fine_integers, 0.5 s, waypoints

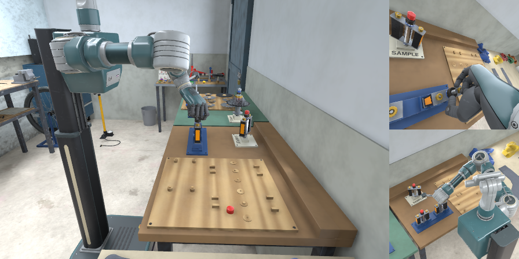R 452 5 121, 0 0 -100, 77 -63 0, 11, tips 18 28 106, 18 65 107, 6 43 72, -10 40 64, -21 39 58. Base. Camera 499 -869 440, -6 92 -38, 100 7 1
45228,539,12057,28358,13455,-2,1088,1770,2820,10611,1789,6519,10748,614,4296,7220,-1016,3980,6388,-2126,3925,5788,0,0,0

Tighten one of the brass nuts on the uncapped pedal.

45318,1054,14931,26541,16201,-799,975,1763,2842,10603,1816,6442,10742,617,4345,7476,-1023,3992,6645,-2123,3920,6005,2,-2,-2
